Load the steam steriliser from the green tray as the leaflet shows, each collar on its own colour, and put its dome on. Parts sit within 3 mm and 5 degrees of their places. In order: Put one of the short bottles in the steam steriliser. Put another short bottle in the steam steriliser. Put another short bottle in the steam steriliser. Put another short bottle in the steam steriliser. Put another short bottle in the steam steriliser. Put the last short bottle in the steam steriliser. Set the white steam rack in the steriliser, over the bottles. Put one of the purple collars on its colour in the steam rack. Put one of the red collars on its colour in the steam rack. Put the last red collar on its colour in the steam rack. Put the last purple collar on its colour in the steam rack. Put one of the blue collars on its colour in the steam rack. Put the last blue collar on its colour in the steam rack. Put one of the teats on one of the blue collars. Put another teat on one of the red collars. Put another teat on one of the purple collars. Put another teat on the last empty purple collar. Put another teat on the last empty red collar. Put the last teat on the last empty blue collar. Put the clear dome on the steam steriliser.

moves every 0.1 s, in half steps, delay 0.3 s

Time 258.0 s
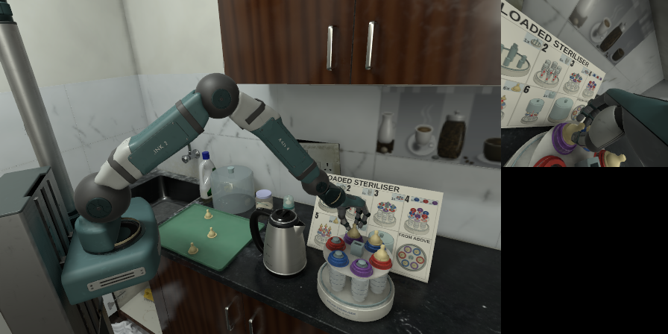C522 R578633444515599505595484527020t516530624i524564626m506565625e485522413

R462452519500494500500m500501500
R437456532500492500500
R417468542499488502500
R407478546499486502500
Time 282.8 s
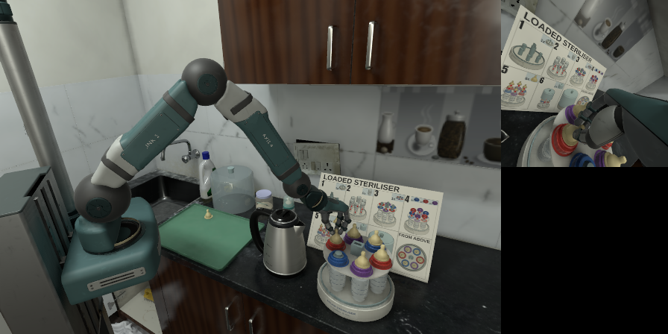C522 R563633438512599503596488527005t515534624i524554625m506556626e479514411

Rt500498500
R498496499
R498486499
R497472503i500502500
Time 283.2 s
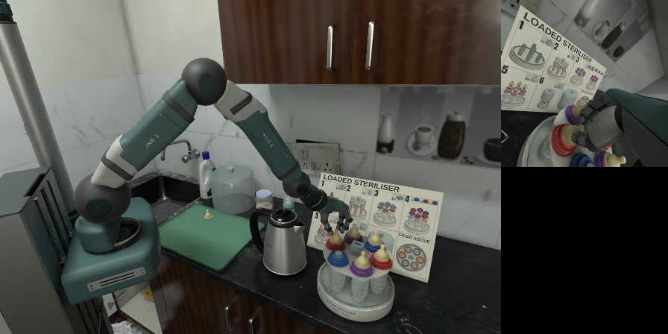C522 R562633438512599503596488527019t515529624i524563625m506564626e479514411

R486458517500496500500
R470450534500492500500
R447456552500486500500
R430466566500484500500
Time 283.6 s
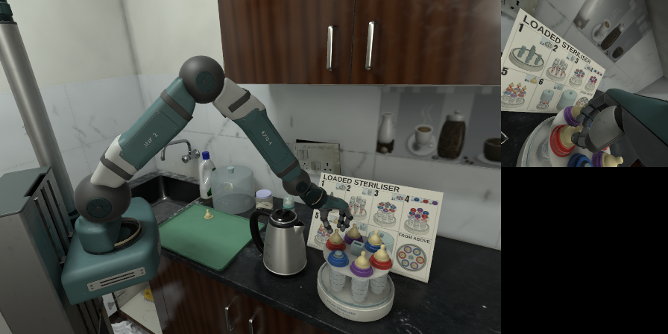C522 R562629439512599504595488527020t515529624i524564625m506564626e476511410

R420478573500482500500
R417486574500480500500
R415492575500480500500
R411496574499478502500
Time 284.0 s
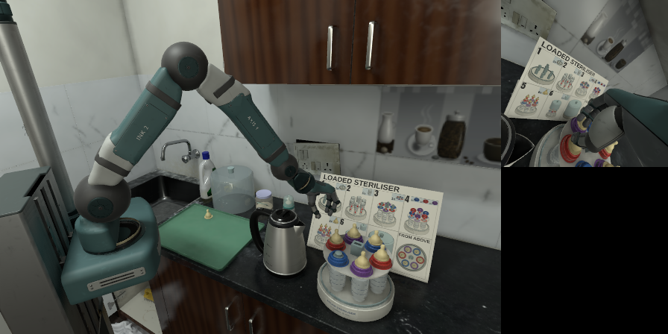C522 R548621452512599505592487538020t515529624i524565625m506564626e466503413

R411502574499478502500
R411504572502478501500
R409510573502478501500
R409512573502476501500
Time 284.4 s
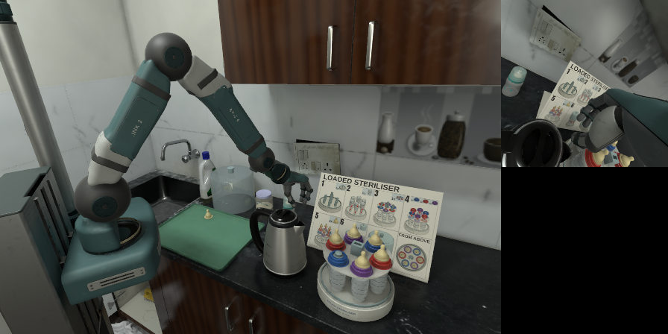C522 R532619464511599506585487550020t515529624i524565625m506564626e458500418

R411516572500476500500
R411518572502476501500
R411522572502476501500
R409524571502476501500
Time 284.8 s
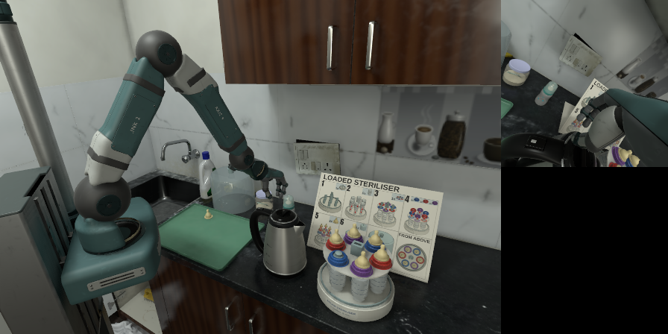C522 R512622481510599508574487565020t515529624i524565625m506564626e453499424

R411528572502476501500
R411530572502476501500
R414532571500476500500
R414534571500476500500
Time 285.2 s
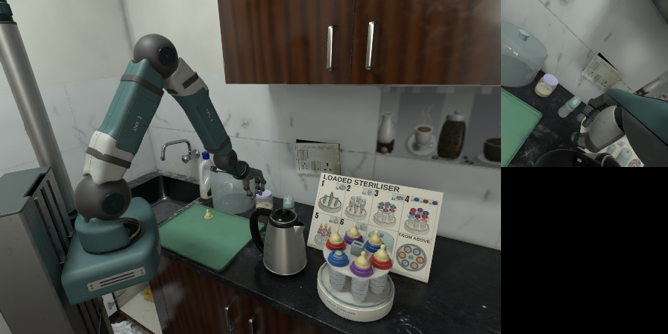C522 R496626493509599510564486576020t515529624i524565625m506564626e449501432

R416538571502476501500
R418540572502478501500
R421544573502478501500
R424546572502480501500
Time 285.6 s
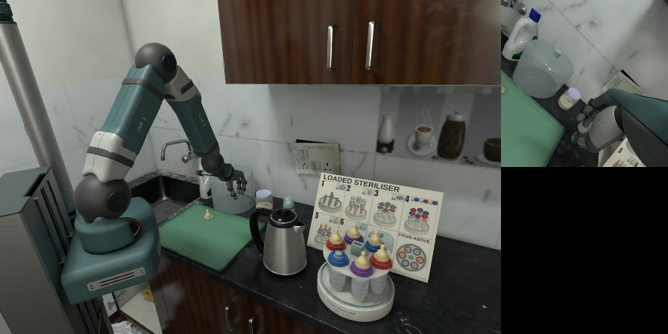C522 R479633507507599512549486586020t515529624i524565625m506564626e445506443

R424548572502480501500
R426550573502482501500
R430554572502482501500
R434558573502484501500
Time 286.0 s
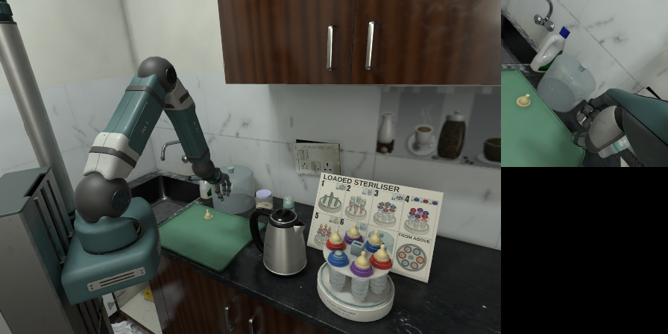C522 R464642522505599513536486592020t515529624i524565625m506564626e440516455

R440560573502486501500
R445562571502488501500
R454560563502490501500
R466554554503492499500
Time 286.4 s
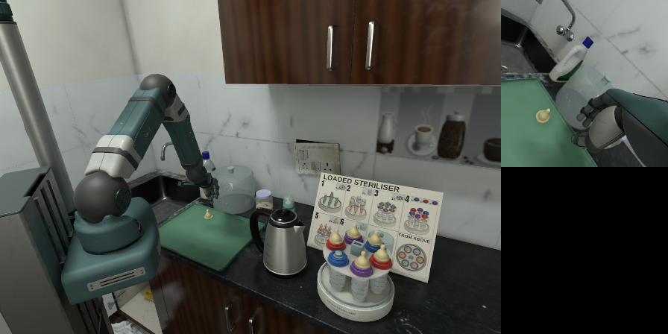C522 R450654537504599514524485596020t515529624i524565625m506564626e435529466

R479542537503494499500
R489528522
R495514509
hold
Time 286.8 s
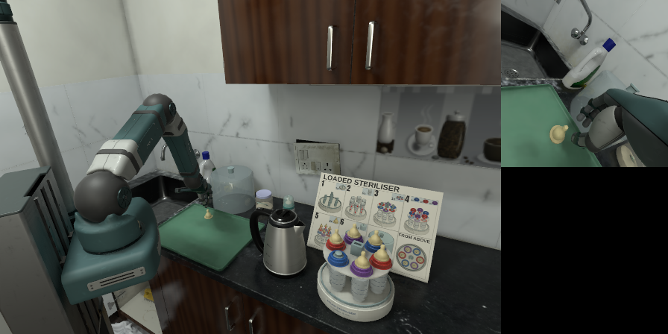C522 R441666550503599515517485597020t515529624i524565625m506564626e431542472

hold
hold
hold
R502506501
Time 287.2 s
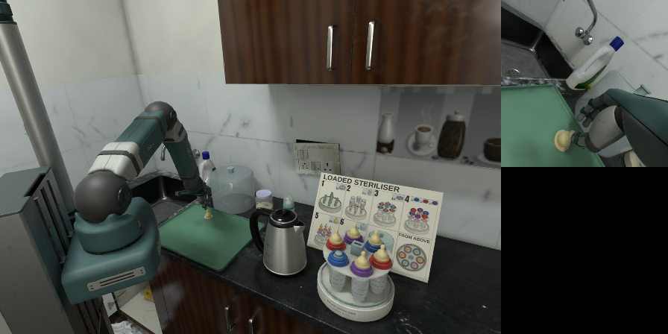C522 R440669552503599516516484597020t515529624i524565625m506564626e431544473

R502516501
R502526501
R502530501
R501528498
R500520500
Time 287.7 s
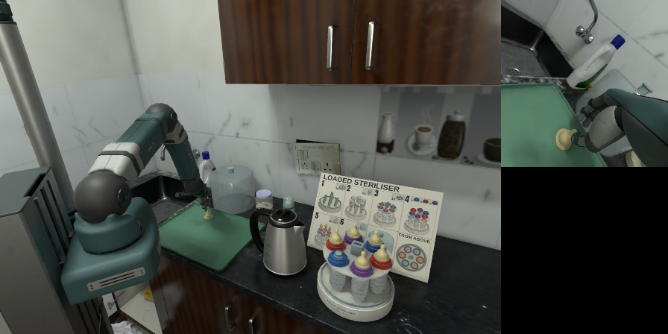C522 R441672552503599516517484597020t515529624i524565625m506564626e431547474

R500512500
hold
hold
Rt500505500i500496500m500495499
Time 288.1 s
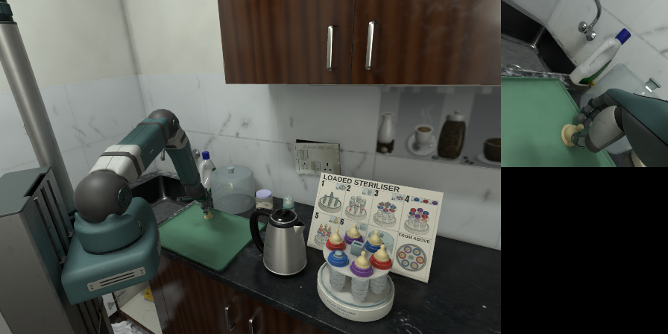C522 R441676552503599516517484597020t515529624i524565625m506564626e431551475

hold
Ri500496500m500495500
Rt500504500i500496500m500496500
Rt500504500i500496500m500496500
Ri500496500m500495500
